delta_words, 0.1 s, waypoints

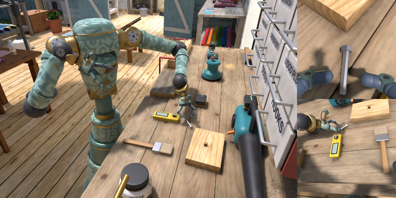R -160 346 728, 82 58 1, -18 27 -95, 83, tips 0 -50 96, 0 49 97. L 168 575 770, 18 69 -70, -97 0 -24, 22, tips 0 17 84, 0 -16 85. Camera 607, -1 52 85, 100 2 0

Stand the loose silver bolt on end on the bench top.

R right 0 L right 6 down 26 near 18 cw 2i500500500
